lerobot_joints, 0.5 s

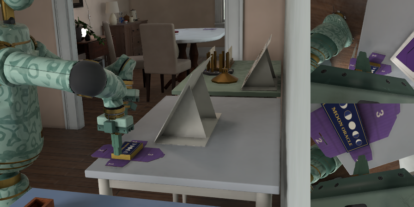R joints 98 42 -109 121 -129 86 2, 409 -165 42, 1 0 -100, 81 -59 1, 0. L joints 59 26 -53 104 115 -128 -9, 453 86 70, -12 -22 -97, 89 -46 0, 0. Torso joints 266. Base. Camera 340 -1429 530, 15 95 -26, 98 -17 -5
{"right_j1.pos": 97.5, "right_j2.pos": 42.2, "right_j3.pos": -109.2, "right_j4.pos": 120.5, "right_j5.pos": -128.9, "right_j6.pos": 86.5, "right_j7.pos": 1.7, "right_grip.pos": 0, "left_j1.pos": 59.5, "left_j2.pos": 25.9, "left_j3.pos": -53.5, "left_j4.pos": 103.8, "left_j5.pos": 114.8, "left_j6.pos": -128.5, "left_j7.pos": -8.6, "left_grip.pos": 0, "t1.pos": 266.1, "forward.pos": 0.0, "left.pos": 0.0, "turn_left.pos": 0.0}

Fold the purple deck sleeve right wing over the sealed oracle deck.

{"right_j1.pos": 93.9, "right_j2.pos": 48.8, "right_j3.pos": -105.7, "right_j4.pos": 122.1, "right_j5.pos": -132.4, "right_j6.pos": 90.3, "right_j7.pos": 32.2, "right_grip.pos": 0, "left_j1.pos": 61.3, "left_j2.pos": 20.8, "left_j3.pos": -55.9, "left_j4.pos": 97.1, "left_j5.pos": 110.1, "left_j6.pos": -129.6, "left_j7.pos": -9.2, "left_grip.pos": 0, "t1.pos": 266.1, "forward.pos": -0.1, "left.pos": -0.1, "turn_left.pos": 0.0}
